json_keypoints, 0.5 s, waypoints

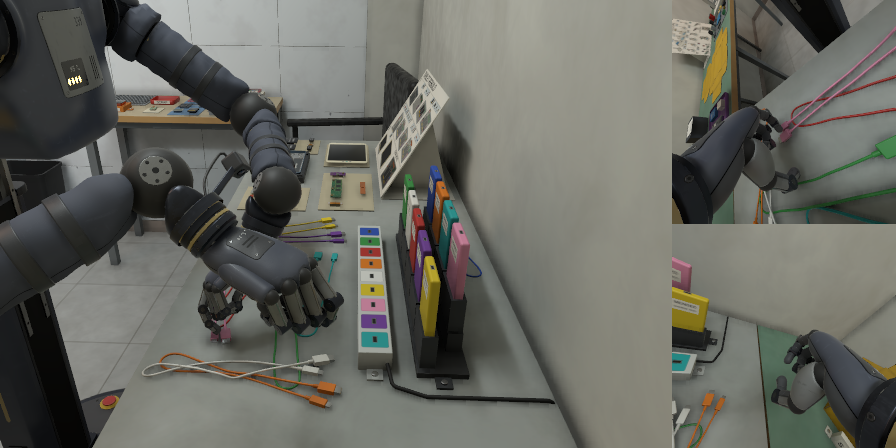R 487 -321 913, 30 0 -96, 86 -42 27, 11, tips 18 28 106, 18 66 108, 6 44 74, -10 40 66, -22 39 60. L 362 -114 763, 22 -20 -95, 94 31 15, 42, tips 15 -8 118, 15 -86 120, 6 -43 74, -10 -40 66, -21 -39 60. Base. Camera 536 -781 1265, -3 90 -44, 100 4 1
{"right": {"points": [452.0, -321.2, 1027.6, 474.0, -314.6, 908.8, 501.0, -327.9, 917.2], "thumb": [17.5, 28.3, 106.3], "index": [17.5, 65.5, 107.9], "middle": [6.4, 43.5, 74.2], "ring": [-9.7, 40.1, 66.3], "little": [-21.5, 39.0, 60.1]}, "left": {"points": [336.1, -89.7, 877.2, 391.6, -104.7, 767.4, 333.1, -123.9, 758.1], "thumb": [15.4, -7.6, 118.4], "index": [14.6, -86.4, 119.6], "middle": [6.4, -43.5, 73.9], "ring": [-9.8, -40.1, 66.2], "little": [-21.4, -39.1, 59.7]}, "base": [0.0, 0.0, 0.000]}

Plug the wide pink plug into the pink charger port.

{"right": {"points": [452.0, -320.8, 1027.3, 474.2, -314.3, 908.6, 500.8, -327.4, 916.8], "thumb": [17.6, 28.1, 106.4], "index": [17.1, 65.2, 108.2], "middle": [6.4, 43.5, 74.3], "ring": [-9.8, 40.1, 65.7], "little": [-20.8, 38.8, 59.7]}, "left": {"points": [342.5, -88.3, 874.1, 398.4, -103.0, 764.4, 339.2, -122.5, 754.9], "thumb": [14.2, -7.0, 118.0], "index": [14.7, -86.9, 119.3], "middle": [6.2, -43.4, 73.6], "ring": [-9.8, -40.2, 65.5], "little": [-20.6, -39.1, 59.0]}, "base": [-0.3, 0.0, 0.000]}
